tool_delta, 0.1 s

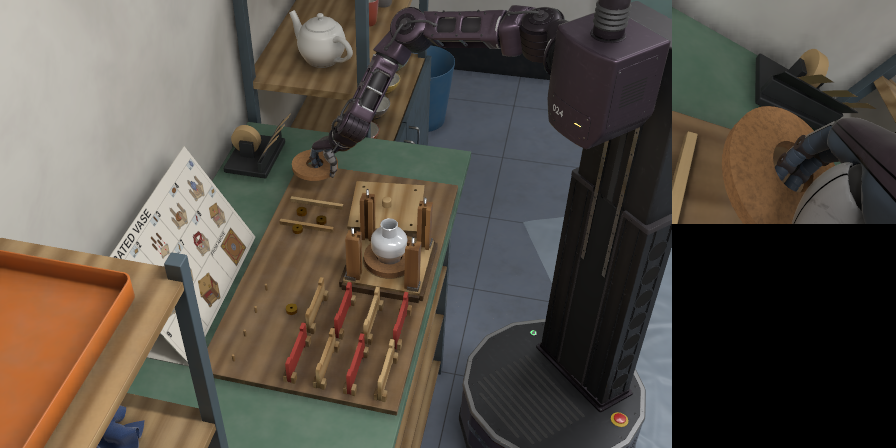R -83 1373 1741, 0 100 1, -70 -1 71, 34, tips 12 14 104, 20 60 105, 5 60 105, -9 35 48, -18 34 43. Base. Camera 1468, -3 67 74, 100 4 0

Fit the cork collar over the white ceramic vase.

R500500472500500500486t501513498i500494499m500495499r500500500l500500500 B500500500
